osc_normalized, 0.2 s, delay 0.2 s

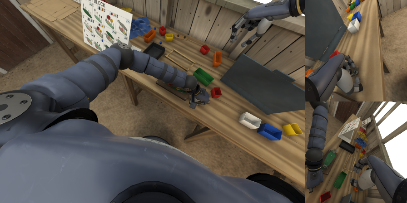R 579 -161 1182, 0 0 -100, 46 89 0, 24, tips 15 27 124, 23 66 126, 6 66 125, -10 40 66, -22 39 59. L 449 -145 845, 0 0 -100, -28 96 0, 18, tips 17 -24 106, 17 -69 107, 6 -43 74, -10 -40 66, -21 -39 59. Base. Head 20 66. Camera 106 20 1479, 38 14 -91, 33 -94 0

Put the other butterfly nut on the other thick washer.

[0.000, 0.000, 0.000, 0.000, 0.000, 0.000, 0.50, 0.000, 0.000, 0.000, 0.000, 0.000, 0.000, 0.000, 0.000, 0.000, 0.000, 0.000, 0.000, 0.000, 0.000, 0.000, 0.000, 0.000, 0.000, 0.000, 0.000, 0.000, 0.75, 0.002, -0.025, -0.002, 0.004, 0.028, 0.001, 0.000, 0.000, 0.000, 0.000, 0.000, 0.000, 0.000, 0.000, 0.000, 0.000, 0.000, 0.000, 0.000, 0.000]
